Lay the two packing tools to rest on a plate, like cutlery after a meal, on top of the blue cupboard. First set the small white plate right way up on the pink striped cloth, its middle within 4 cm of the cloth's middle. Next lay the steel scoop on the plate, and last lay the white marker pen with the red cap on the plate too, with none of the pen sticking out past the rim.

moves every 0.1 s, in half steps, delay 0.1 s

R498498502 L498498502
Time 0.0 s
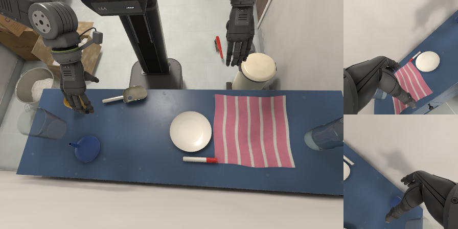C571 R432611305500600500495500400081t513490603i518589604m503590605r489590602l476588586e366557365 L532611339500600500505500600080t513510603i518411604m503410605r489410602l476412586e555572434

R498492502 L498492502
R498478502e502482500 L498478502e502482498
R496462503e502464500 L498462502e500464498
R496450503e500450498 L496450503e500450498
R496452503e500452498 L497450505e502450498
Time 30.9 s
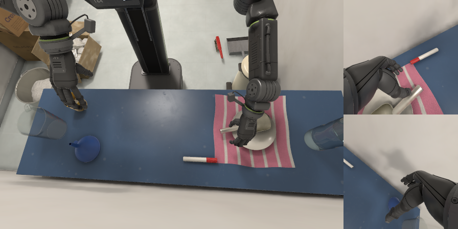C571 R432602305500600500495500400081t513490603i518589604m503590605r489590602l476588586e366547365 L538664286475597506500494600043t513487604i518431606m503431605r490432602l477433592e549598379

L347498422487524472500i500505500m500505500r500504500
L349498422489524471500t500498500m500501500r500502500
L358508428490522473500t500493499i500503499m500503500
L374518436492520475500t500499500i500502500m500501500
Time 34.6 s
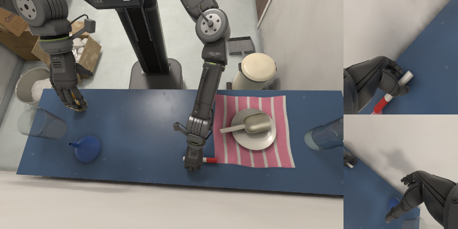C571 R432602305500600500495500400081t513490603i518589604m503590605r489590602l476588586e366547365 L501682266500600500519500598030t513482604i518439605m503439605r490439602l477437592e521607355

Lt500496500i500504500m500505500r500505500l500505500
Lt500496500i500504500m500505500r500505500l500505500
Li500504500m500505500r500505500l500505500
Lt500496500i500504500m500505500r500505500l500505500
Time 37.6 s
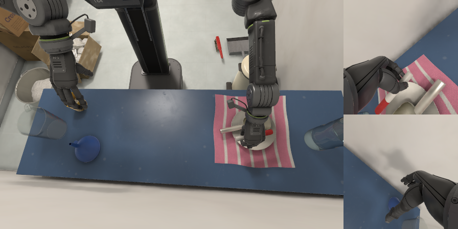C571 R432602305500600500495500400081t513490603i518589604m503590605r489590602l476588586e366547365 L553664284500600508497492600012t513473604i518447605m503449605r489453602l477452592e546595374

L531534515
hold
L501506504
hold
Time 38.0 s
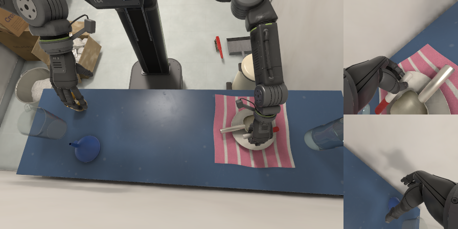C571 R432602305500600500495500400081t513490603i518589604m503590605r489590602l476588586e366547365 L559669286500600509495491599012t513473604i518447605m503449605r489453602l477452592e546598375

hold
hold
L498514498
L498532498t498488496m501504498
L498544498
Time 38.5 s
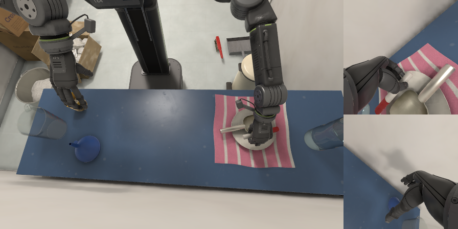C571 R432602305500600500495500400081t513490603i518589604m503590605r489590602l476588586e366547365 L559670286500600509495491599012t513473604i518447605m503449605r489453602l477452592e546599374

L498546500
L496536503
L497524505498500500500
hold
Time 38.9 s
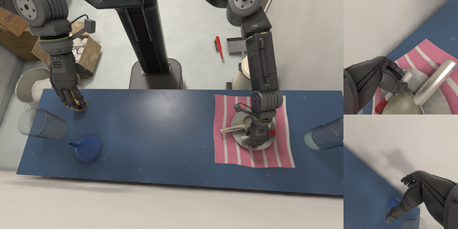C571 R432602305500600500495500400081t513490603i518589604m503590605r489590602l476588586e366547365 L559677285500600509495491599012t512474604i518448605m504449605r489452602l477452592e543603372

L497504505
hold
hold
hold
L497498505t500491497i500505498m500503498r500501500
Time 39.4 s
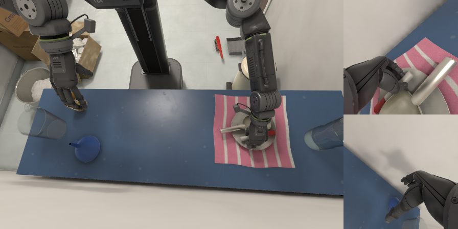C571 R432602305500600500495500400081t513490603i518589604m503590605r489590602l476588586e366547365 L559678285500600508495492600012t512474604i518448605m504449605r489452602l477452592e543604372

L497496505t500497499i500502499m500501499
L498490502502502500500t500501500i500499500m500499500r500499500l500499500
L498480500t500501500i500498500m500498500r500498500l500498500
L498464498t500501500i500498500m500498500r500497500l500497500e499480494
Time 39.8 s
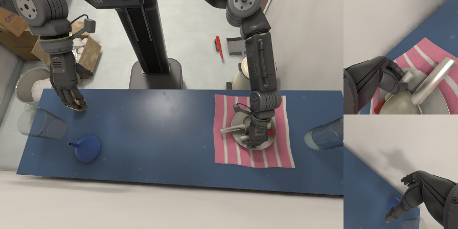C571 R432602305500600500495500400081t513490603i518589604m503590605r489590602l476588586e366547365 L559678286500600509495491599015t513475604i518447605m504448605r489452602l477451592e543604372

L498448498500500500500t500502500i500497500m500497500r500497500l500497500
L498436500t500504500i500496500m500496500r500496500l500496500
L498434502i500497500m500495500r500492500l500493500
L499450504l500492500
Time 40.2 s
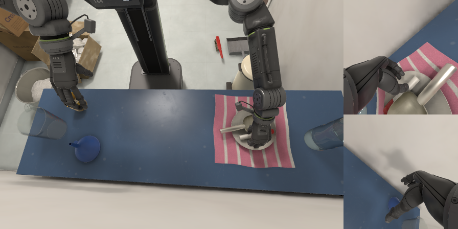C571 R432602305500600500495500400081t513490603i518589604m503590605r489590602l476588586e366547365 L559671285500600509495491599021t513478604i518443605m504445605r489448602l477447592e544600373

hold
hold
L496494503
hold
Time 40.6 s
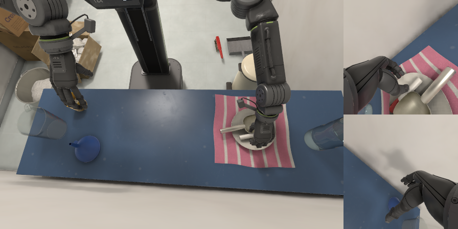C571 R432602305500600500495500400081t513490603i518589604m503590605r489590602l476588586e366547365 L559666285500600509495491599025t513480604i518442605m504442605r489442602l476440592e546597374

hold
L500468512498500500500t500503500i500497500m500497500r500496500l500496500
L505442528494502501500t500509500i500491500m500491500r500491500l501492500
L515424568486504500500t500514500i500486500m500486500r500488500l500486500
L522424610478506500500t500517500i500483500m500483500r500486500l500484498
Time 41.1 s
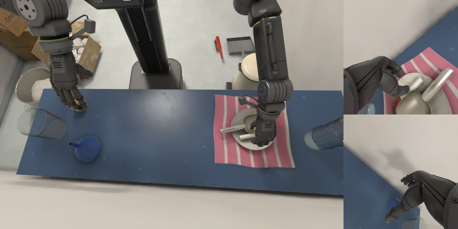C571 R432603305500600500495500400081t513490603i518589604m503590605r489590602l476588586e366547365 L559662287500600508496492600035t513484604i518437605m504437605r489436602l477435592e548595376

L528432645472508501500t500518500i500484500m500482500r500482500l500485496
L529438663470510501500t500518499i500486500m500482500r500481500l500486494
L529444663470512501500t500513499i500491500r500488500
L527450652472510501500i500494499r500493499e515528688
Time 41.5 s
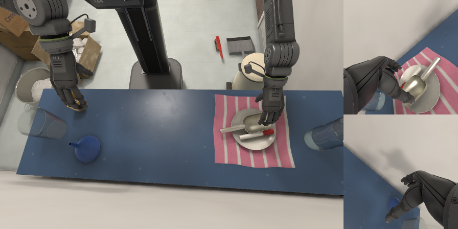C571 R432602305500600500495500400081t513490603i518589604m503590605r489590602l476588586e366547365 L564651307500600493500507600078t512506604i518416605m504414605r489415603l476415587e560593402

L521460624476508502500i500496499r500497500
L515472593482506503500
L507484558
hold
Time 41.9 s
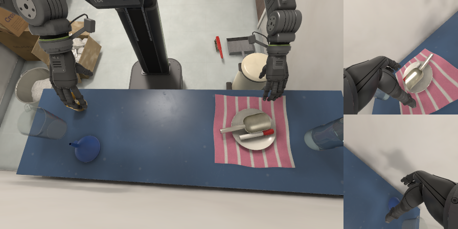C571 R431602305500600500495500400081t513490603i518589604m503590605r489590602l476588586e366548365 L568645325499598480504520598080t513510603i518412605m504411605r489410602l476412586e561597428

L500494512498502500500
hold
hold
hold
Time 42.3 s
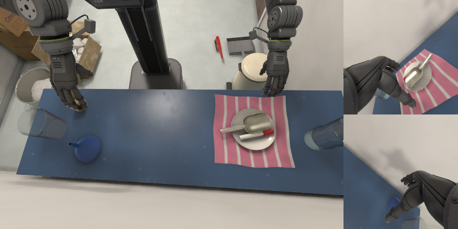C571 R432603305500600500495500400081t513490603i518589604m503590605r489590602l476588586e366548365 L568645327499598479505521598080t513510603i518411604m504411605r489410603l476412586e561598432

L498498502
hold
hold
hold
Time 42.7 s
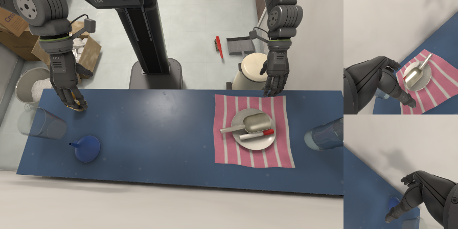C571 R432602305500600500495500400081t513490603i518589604m503590605r489590602l476588586e366548365 L569645327499598479505521598080t513510603i518411604m504411605r489410603l476412586e561598432

hold
hold
hold
hold
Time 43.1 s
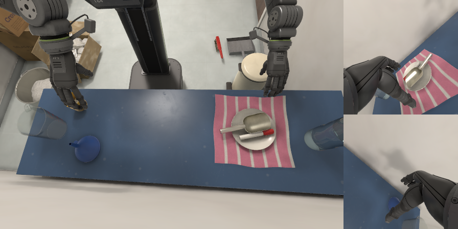C571 R432602305500600500495500400081t513490603i518589604m503590605r489590602l476588586e366548365 L569645327499598479505521598080t513510603i518411604m504411605r489410603l476412586e561598432

done
